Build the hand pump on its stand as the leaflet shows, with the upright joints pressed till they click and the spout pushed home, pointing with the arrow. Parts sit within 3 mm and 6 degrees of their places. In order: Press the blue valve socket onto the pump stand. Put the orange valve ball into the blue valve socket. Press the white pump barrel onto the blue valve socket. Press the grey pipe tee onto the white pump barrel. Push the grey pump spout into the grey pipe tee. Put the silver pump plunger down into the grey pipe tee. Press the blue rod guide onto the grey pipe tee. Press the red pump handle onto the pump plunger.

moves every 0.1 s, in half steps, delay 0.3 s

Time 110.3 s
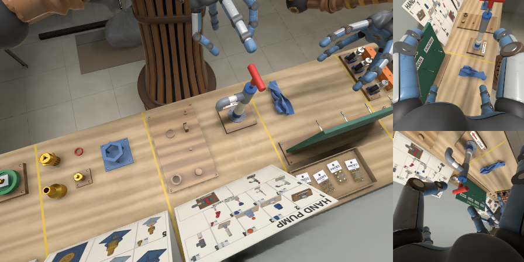C571 R527612354544577454588473539079t500451679i645500658m500550679r354500657e414567323 L620634353438559448422447534195t500610679i610500679m500390679r390500679e612656454

hold
hold
hold
hold
hold
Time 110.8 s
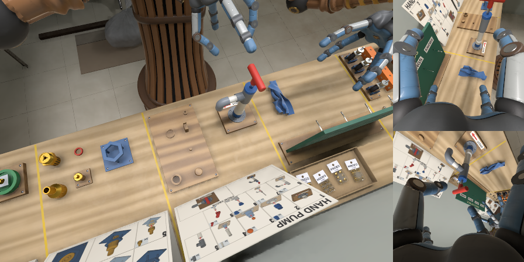C571 R527612354544577454588473539079t500451679i645500658m500550679r354500657e414566323 L620634353438559448422447534195t500610679i610500679m500390679r390500679e612656454

hold
hold
hold
hold
hold
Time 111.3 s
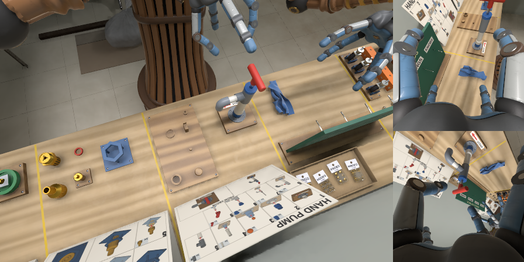C571 R527612354544577454588473539079t500451679i645500658m500550679r354500657e414566323 L620634353438559448422447534195t500610679i610500679m500390679r390500679e612656454

done
